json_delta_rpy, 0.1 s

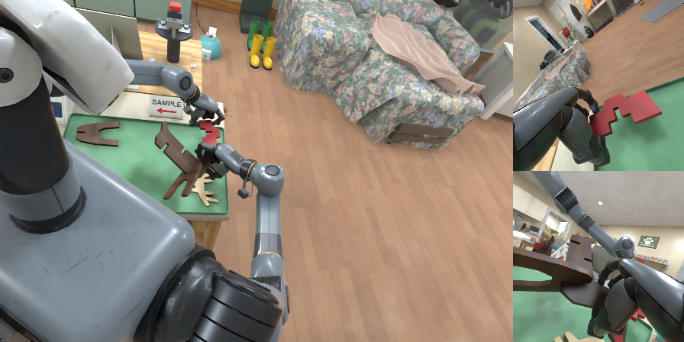R 509 78 104, -18 64 -75, 27 76 59, 20, tips 15 20 108, 26 73 108, 6 40 68, -13 38 63. L 688 191 59, 0 0 -100, -84 54 0, 19, tips 16 -20 107, 26 -74 108, 6 -37 71, -13 -36 65. Base. Camera -33 -210 872, 63 14 -77, 48 -84 24

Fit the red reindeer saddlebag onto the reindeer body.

{"right": {"position": {"x": -2.7, "y": 3.4, "z": 0.6}, "rotation": {"roll": -0.6, "pitch": 0.1, "yaw": 0.0}, "grip": 0.06}, "left": {"position": {"x": 0.0, "y": 0.4, "z": 1.8}, "rotation": {"roll": -0.8, "pitch": 0.1, "yaw": 0.5}, "grip": 0.04}}
